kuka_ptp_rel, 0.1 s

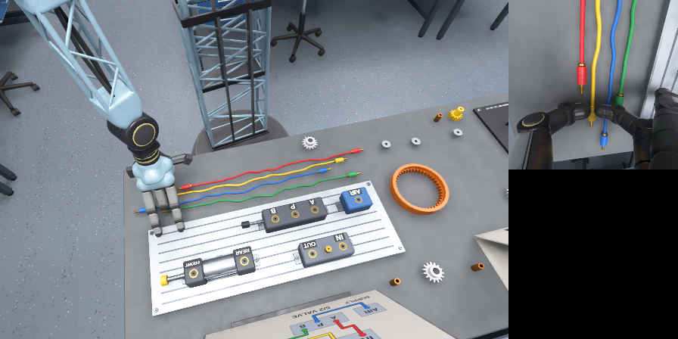R joints 53 65 8 114 12 -6 -53, 468 -383 7, 15 -3 -99, 98 -15 15, 4, tips 0 -16 158, 30 110 169, 0 11 160, -30 110 169. Torso joints 775. Base. Camera 906 -273 781, -48 18 -86, 37 93 -2

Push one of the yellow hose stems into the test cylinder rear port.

PTP_REL {A1 -0.64, A2 -1.18, A3 -0.24, A4 0.65, A5 0.32, A6 0.69, A7 0.37}
GRIP(0.0)
SET_index({index_x 0.0, index_y 0.9, index_z -0.8})
